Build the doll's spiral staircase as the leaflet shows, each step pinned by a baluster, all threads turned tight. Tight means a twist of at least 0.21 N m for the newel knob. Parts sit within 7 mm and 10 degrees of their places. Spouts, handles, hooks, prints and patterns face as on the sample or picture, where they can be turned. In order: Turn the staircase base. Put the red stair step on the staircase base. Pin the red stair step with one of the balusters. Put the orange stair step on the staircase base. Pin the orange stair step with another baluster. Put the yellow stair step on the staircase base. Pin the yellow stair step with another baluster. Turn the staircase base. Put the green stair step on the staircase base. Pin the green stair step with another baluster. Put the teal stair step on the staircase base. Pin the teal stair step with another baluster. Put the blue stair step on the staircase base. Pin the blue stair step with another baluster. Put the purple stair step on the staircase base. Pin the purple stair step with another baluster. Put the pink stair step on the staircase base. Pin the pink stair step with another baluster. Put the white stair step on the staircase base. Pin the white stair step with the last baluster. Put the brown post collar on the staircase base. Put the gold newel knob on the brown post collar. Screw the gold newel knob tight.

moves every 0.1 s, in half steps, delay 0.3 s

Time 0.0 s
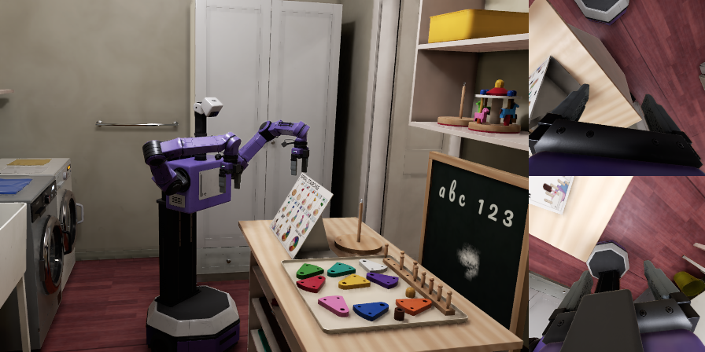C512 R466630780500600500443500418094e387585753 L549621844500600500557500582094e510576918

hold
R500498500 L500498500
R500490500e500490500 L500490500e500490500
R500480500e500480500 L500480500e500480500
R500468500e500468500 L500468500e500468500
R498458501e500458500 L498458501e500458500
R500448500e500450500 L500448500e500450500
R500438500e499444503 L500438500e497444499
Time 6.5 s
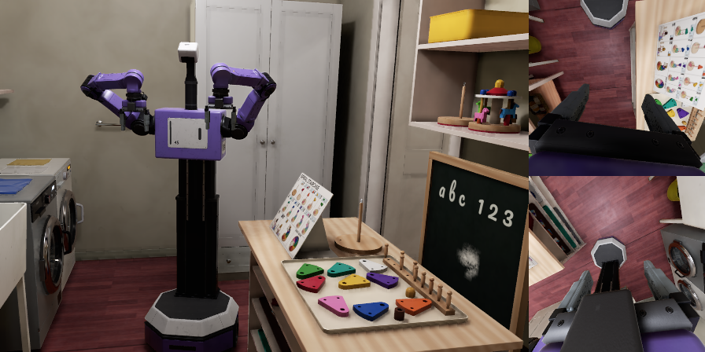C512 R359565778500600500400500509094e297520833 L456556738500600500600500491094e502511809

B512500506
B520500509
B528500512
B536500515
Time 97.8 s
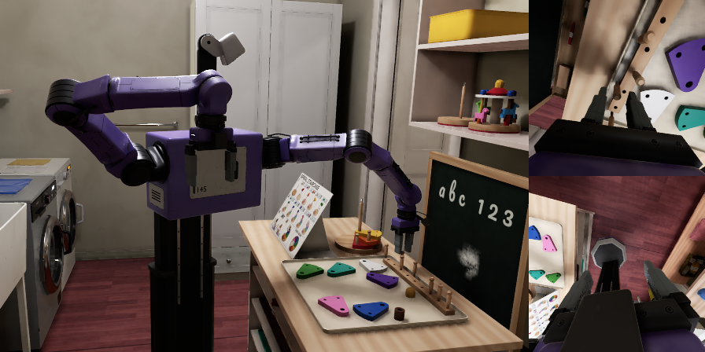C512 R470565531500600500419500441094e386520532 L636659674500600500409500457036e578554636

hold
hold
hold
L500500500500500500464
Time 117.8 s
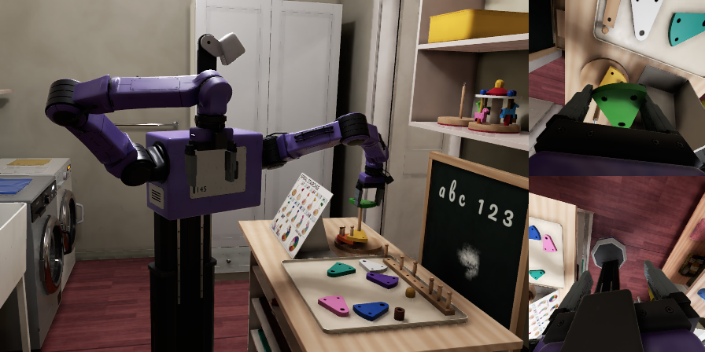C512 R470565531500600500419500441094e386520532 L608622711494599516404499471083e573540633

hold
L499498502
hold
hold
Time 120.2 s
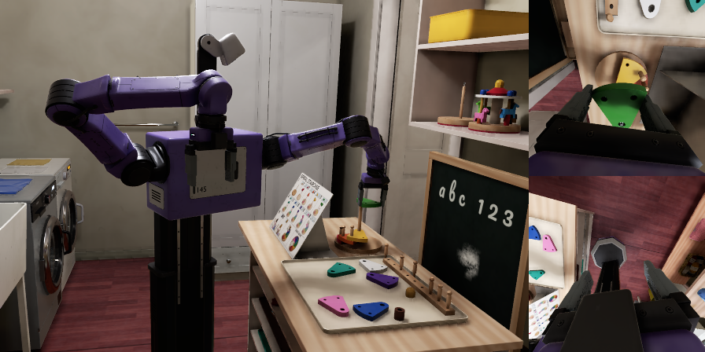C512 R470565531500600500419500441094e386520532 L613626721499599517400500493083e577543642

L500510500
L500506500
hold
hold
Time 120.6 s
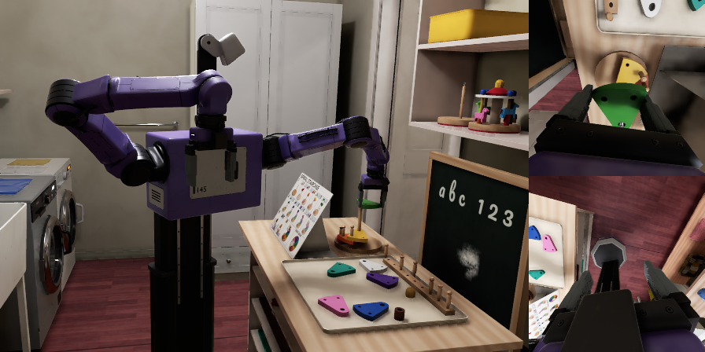C512 R470565531500600500419500441094e386520532 L613628721499599517400500493083e577543642

L498512499
L498526499
L500536500
L500540500498498499500
L500540500
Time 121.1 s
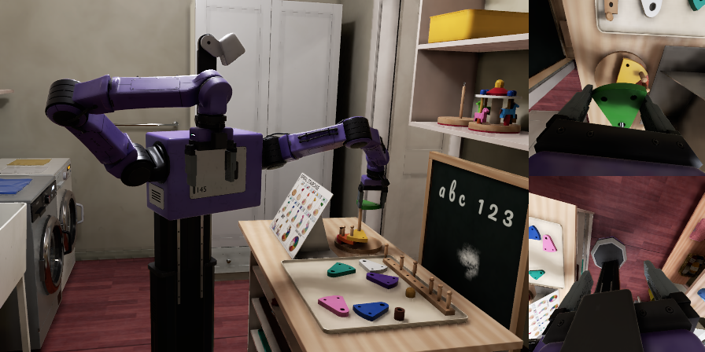C512 R470565531500600500419500441094e386520532 L613629721499598517400500493083e577544642

L498540499
L498540499
L498540499
L498540499498500501500e508524510
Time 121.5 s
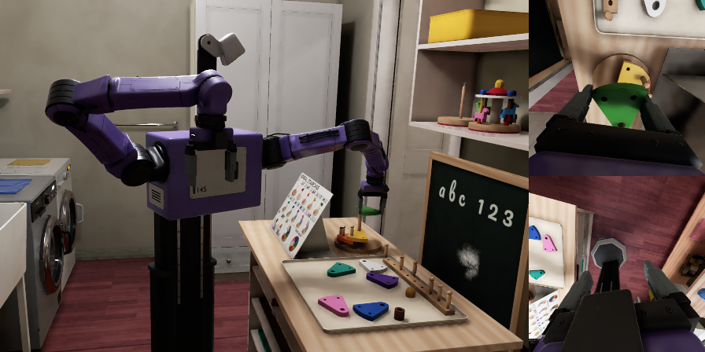C512 R470565531500600500419500441094e386520532 L613635721499599517400500493083e578546644

L500540500
L500540500
L500540500
L500540500
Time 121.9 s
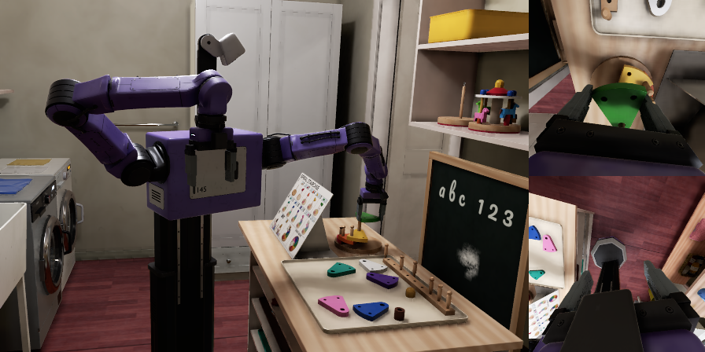C512 R470565531500600500419500441094e386520532 L613642721499599516400500493083e579549646

L498540499
L498538499498500499500
L498536499
L500532500
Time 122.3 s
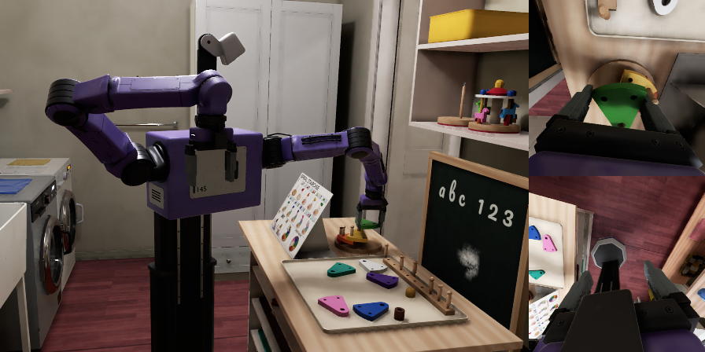C512 R470565531500600500419500441094e386519532 L613650721498599515400499493083e580553648

L500524500
hold
hold
L498502499
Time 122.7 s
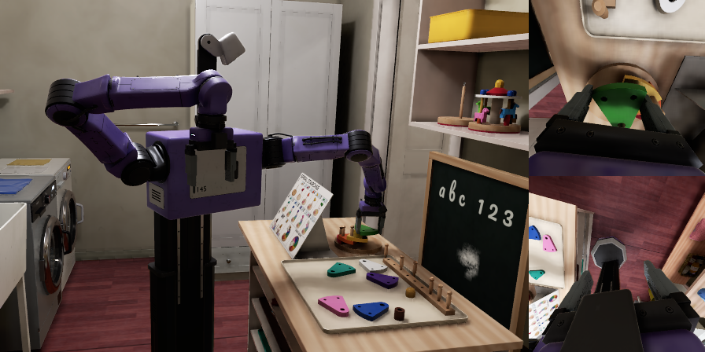C512 R470565531500600500419500441094e386519532 L613656721499599514400500493083e581556650

hold
hold
L498502499498500499510
L498500499498500499507
hold
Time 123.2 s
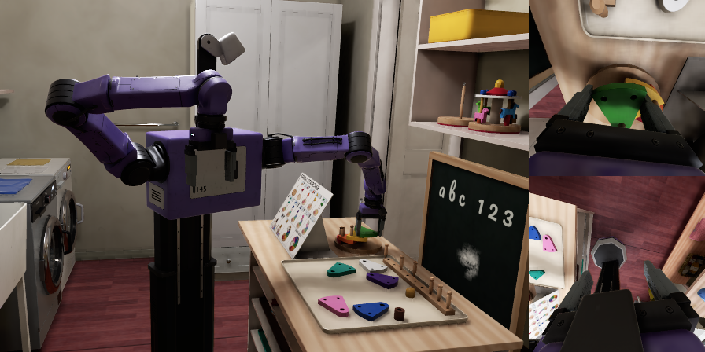C512 R470565531500600500419500441094e386519532 L613658721499599515400500493083e581557651

hold
L500490500
L502474501e498492491
L506456485498498499500
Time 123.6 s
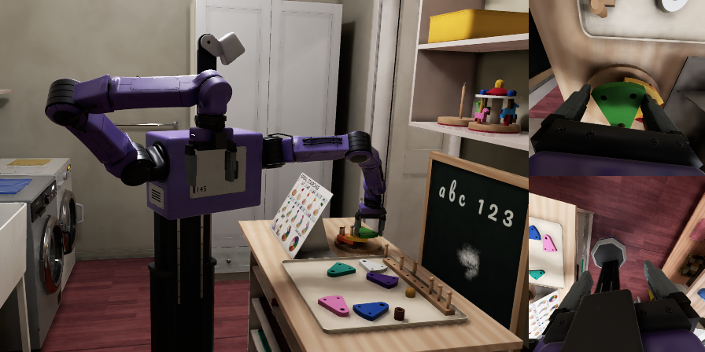C512 R470565531500600500419500441094e386519532 L613658721499599515400500493090e581557651

L515446460496496499500
L527452429494496498500
L536472402494496500500e486478443
L542492387494494500500e487492441
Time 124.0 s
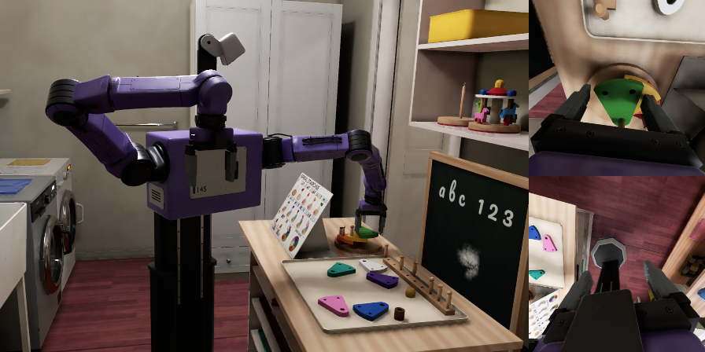C512 R470565531500600500419500441094e386520532 L614653720499599514400500493090e581555650

L544506381494494500500e486498443
L546510380494494500460e487502449
L546512380492496500460e486504453
L544512379492496500460
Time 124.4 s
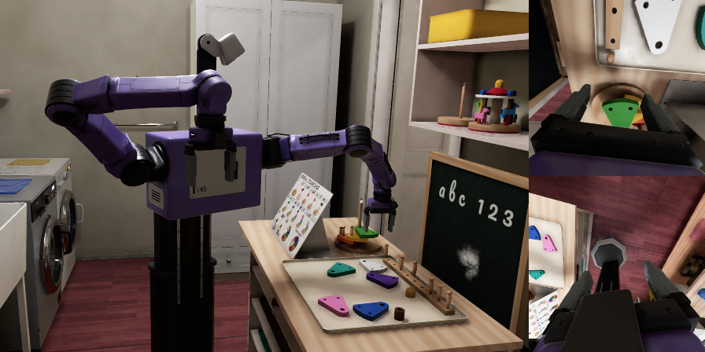C512 R470565531500600500419500441094e387520532 L620649703499599510401500490090e579551640

L544510381492496498485
L544510379492496498500
L546512380494496498500e488514466
L543512383494496498500e490518468
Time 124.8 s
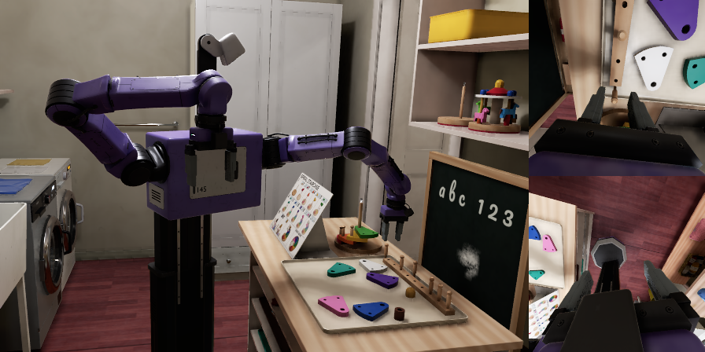C512 R470565531500600500419500441094e386520532 L628651682499600506401500487036e576551632

L541510391494496498500e491520473
L535508408494496498500e496516484
L527506431494496498500e497514489
L516504455
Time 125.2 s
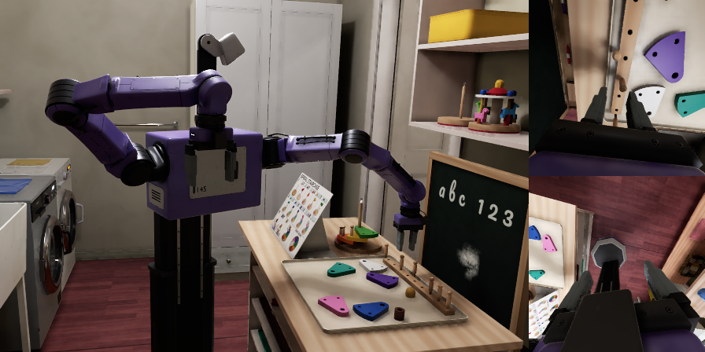C512 R470565531500600500419500441094e386520532 L635653662499600503401500484036e574553626

L508502477
hold
hold
hold
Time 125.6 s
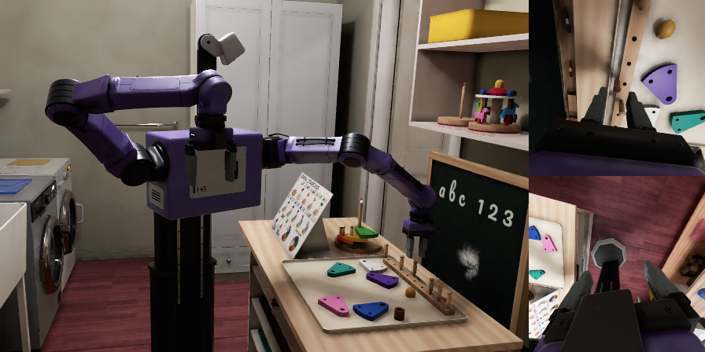C512 R470565531500600500419500441094e386519532 L640654650500600500402500482036e573556623

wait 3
L500516500
L498532499
L498548499
L500552500
L499550502
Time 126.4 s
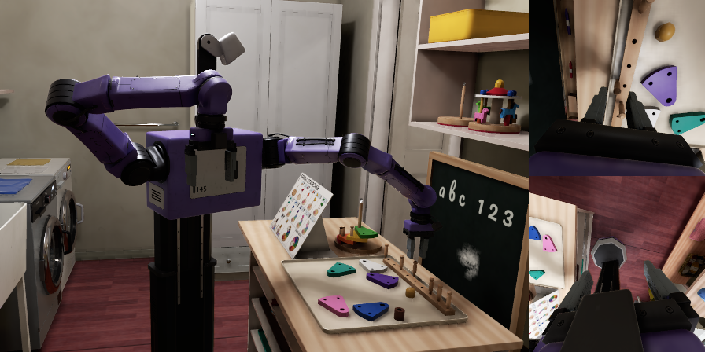C512 R470565531500600500419500441094e386519532 L640654650500600500402500482036e573556623

L499542502
L500526500
L500512500
hold
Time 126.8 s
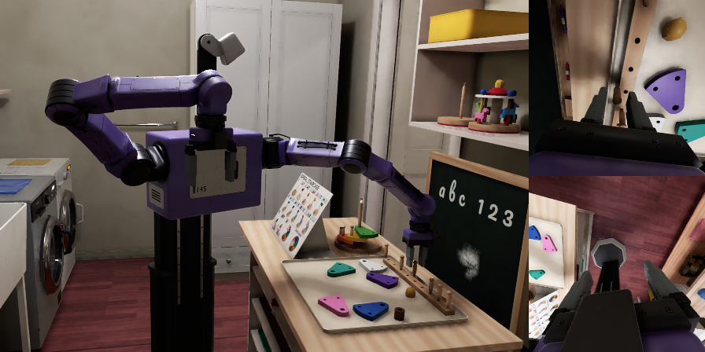C512 R470565531500600500419500441094e386519532 L640663650500600500402500482036e574562624

L500500500
L500500500500500500464
hold
hold
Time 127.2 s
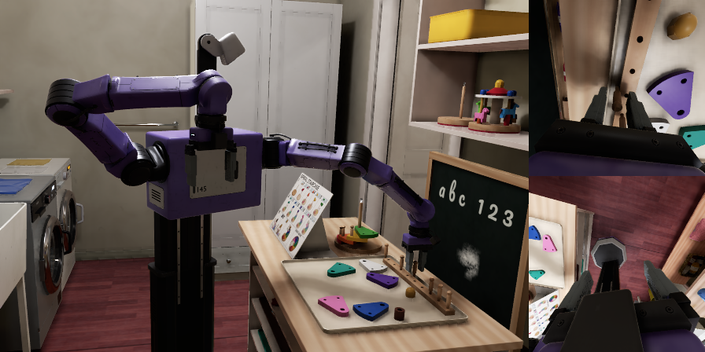C512 R470565531500600500419500441094e386519532 L640666650500600500402500482036e575564625

hold
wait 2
L500480500
L498458506500498500500e492470490
L498434531500490500500e495456497
